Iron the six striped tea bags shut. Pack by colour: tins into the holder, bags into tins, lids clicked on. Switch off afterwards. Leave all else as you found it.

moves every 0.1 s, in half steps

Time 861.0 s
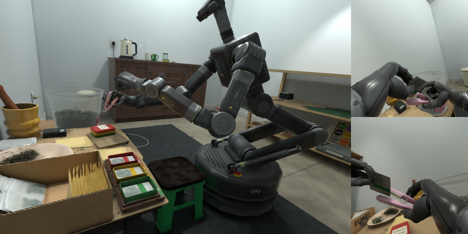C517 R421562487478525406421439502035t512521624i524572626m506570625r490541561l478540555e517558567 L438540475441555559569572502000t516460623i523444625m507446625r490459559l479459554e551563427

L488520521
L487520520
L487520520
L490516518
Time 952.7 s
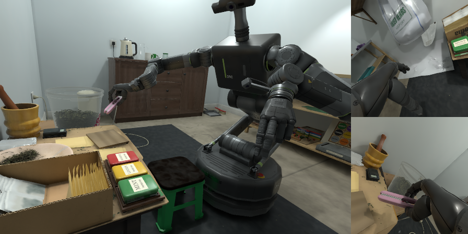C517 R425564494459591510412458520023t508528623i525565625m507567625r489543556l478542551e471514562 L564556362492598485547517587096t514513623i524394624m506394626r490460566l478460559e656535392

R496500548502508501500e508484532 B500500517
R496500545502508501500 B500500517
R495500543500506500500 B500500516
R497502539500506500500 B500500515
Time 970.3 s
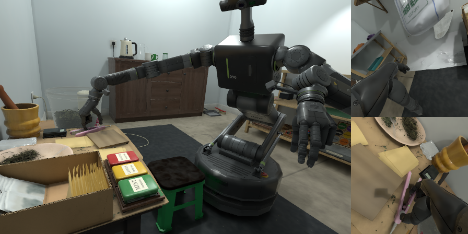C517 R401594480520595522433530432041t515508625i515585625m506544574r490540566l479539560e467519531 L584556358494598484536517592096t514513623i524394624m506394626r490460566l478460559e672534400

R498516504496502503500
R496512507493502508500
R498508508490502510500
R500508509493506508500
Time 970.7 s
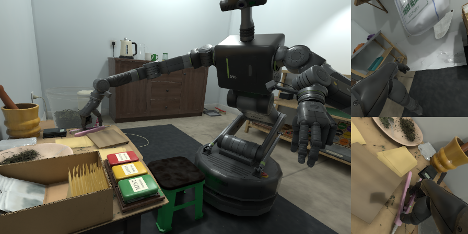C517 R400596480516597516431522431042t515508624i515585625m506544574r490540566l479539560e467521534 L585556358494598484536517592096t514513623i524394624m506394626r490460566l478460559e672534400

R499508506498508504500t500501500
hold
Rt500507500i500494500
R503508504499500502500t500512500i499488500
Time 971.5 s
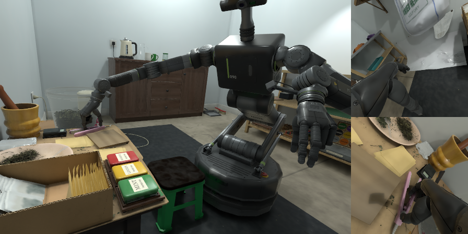C517 R400595481516597516429522434038t515509625i515580625m506544574r490540566l479539560e467520536 L585556358494598484536517592096t514513623i524394624m506394626r490460566l478460559e672534400

Rt500504500i500492500m500500499r500500499l500500499
Rt500507500i500488499m500500497r500500497l500500497
Rl501500497
Rt501509500i501492499m500500497r500500497
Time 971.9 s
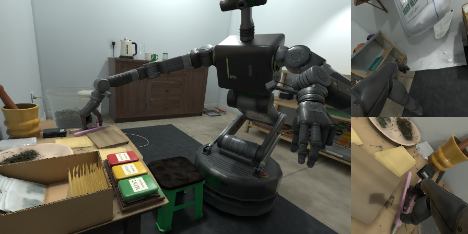C517 R400596481516598515429522433036t515508625i515574625m506544572r490540564l479539557e467520536 L585556358494598484536517592096t514513623i524394624m506394626r490460566l478460559e672534400

Rt501509500m500500497r500500497l501501498
Rm500500497l500500498
Rt501510499i500495499m500500497r500500497l500500498
Rm500500497r500500497l500500498
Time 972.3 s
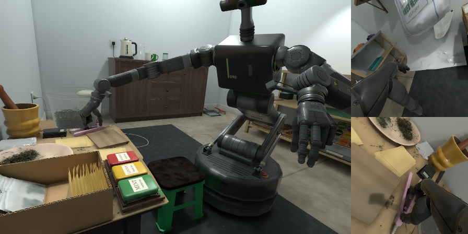C517 R400596481516597515429522433032t515509624i516568625m506544568r490540560l479540555e467520536 L585556358494598484536517592096t514513623i524394624m506394626r490460566l478460559e672534400

R501510503499498502500i500499500m500500498r500500498
R502508501500492500500t500507500i499505501m500500502r500500502l500500502
R504508500500488500500t500504500i499512501m500500506r500500502l501498503e497496496
R504508497500486500500i499513500m500500506r500501505l500499505
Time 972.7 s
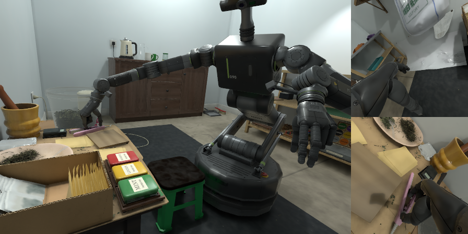C517 R400596481516597517432523430033t515510624i515572625m506543569r490540561l479539556e467520535 L584556358494598484536517592096t514513623i524394624m506394626r490460566l478460559e672534400

R503496499499488502500i500509500m500500505
R503476499499494502500t499504500r500501503l500501503
R502452501r500500502
R502436501
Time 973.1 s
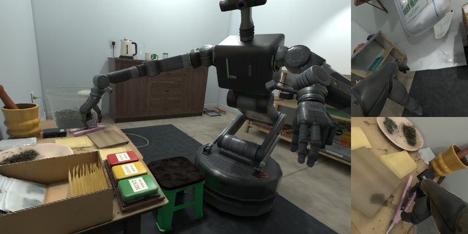C517 R401589480514597517436523427034t515513624i515581625m506543574r491541565l479539560e466518537 L584555358494598484536518592096t514513623i524394624m506394626r490460566l478460559e672534400

R502440501t500499500
R502456501t500499500
R500474500
R500490500
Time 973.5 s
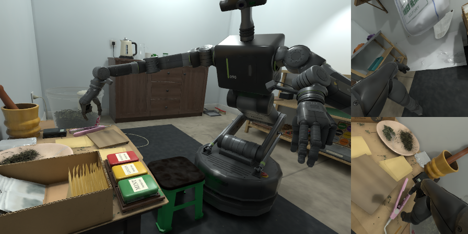C517 R401580480514597517436522427035t515513624i515581625m506543574r491540566l479539560e466513541 L584555358494598484536517592096t514513623i524394624m506394626r490460566l478460559e672534400

hold
hold
hold
R502500501
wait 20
R526476519
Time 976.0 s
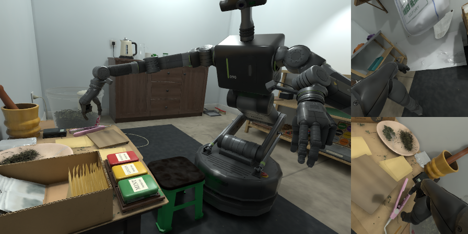C517 R401580480515597517436523427035t515513624i515581625m506543574r491540566l479539560e466513541 L584556358494598484536517592096t514513623i524394624m506394626r490460566l478460559e672534400

R552452538
R563438551
R566442550
R565444547
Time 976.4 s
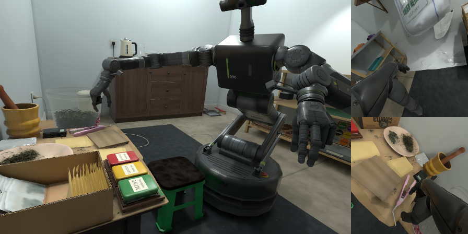C517 R412569489514598517435522427035t515513624i515581625m506543574r491540566l479539560e469506559 L584556358494598484536517592096t514513623i524394624m506394626r490460566l478460559e672534400

R563442548
R563440548
R564440549
R565442547
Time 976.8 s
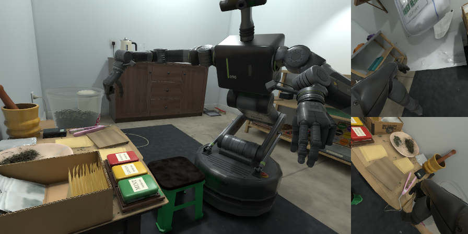C517 R425556500514598517435522427035t515513624i515581625m506543574r491540566l479539560e476498575 L584556358494598484536517592096t514513623i524394624m506394626r490460566l478460559e672534400

R562444545
R549456536
R532470525
R516486513
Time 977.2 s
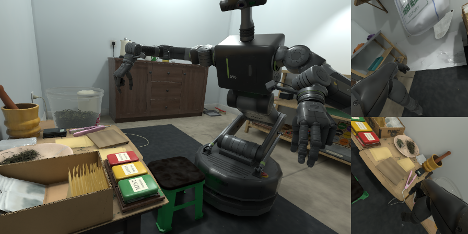C517 R435547507514598517436522427035t515513624i515581625m506543574r491540566l479539560e484491584 L584556358494598484536517592096t514513623i524394624m506394626r490460566l478460559e672534400

hold
R502500501
hold
hold
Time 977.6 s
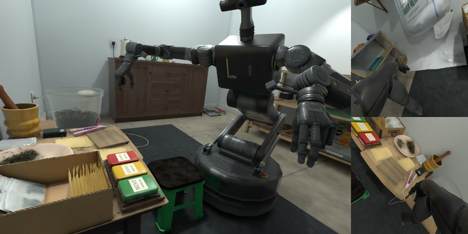C517 R436546508515597517436523427035t515513624i515581625m506543574r491540566l479539560e484491585 L584556358494598484536517592096t514513623i524394624m506394626r490460566l478460559e672534400

hold
hold
hold
hold
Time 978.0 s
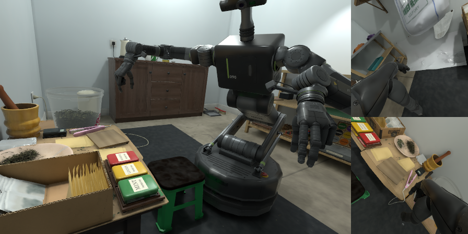C517 R436546508515597517436523427035t515513624i515581625m506543574r491540566l479539560e484491585 L584556358494598484536517592096t514513623i524394624m506394626r490460566l478460559e672534400

hold
hold
hold
hold
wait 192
done
